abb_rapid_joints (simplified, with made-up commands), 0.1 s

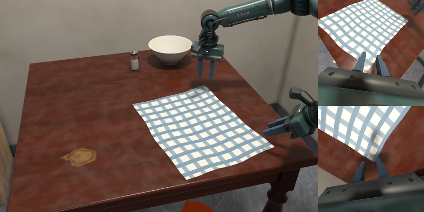R joints -52 99 32 68 -76 73 -74, 378 -636 62, 1 2 -100, 83 -56 0, 30. L joints 88 -23 -112 95 -146 62 93, 313 -279 63, 49 -55 -67, -75 -66 0, 30. Torso joints 312. Camera 806 380 664, -20 -80 -56, -97 24 -1
T_ROB_R: MoveAbsJ [-51.9,98.9,32.0,68.1,-75.6,73.3,-73.9], v10, fine, tool0;
T_ROB_R: g_MoveTo 30.4;
T_ROB_L: MoveAbsJ [87.9,-22.8,-111.7,94.9,-146.2,62.1,93.3], v10, fine, tool0;
T_ROB_L: g_MoveTo 29.8;
Set_torso [312.4];

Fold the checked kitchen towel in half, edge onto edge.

T_ROB_R: MoveAbsJ [-54.8,100.6,31.5,66.0,-72.8,71.4,-75.9], v150, fine, tool0;
T_ROB_L: MoveAbsJ [86.9,-22.9,-112.7,94.6,-147.3,61.8,93.7], v40, fine, tool0;
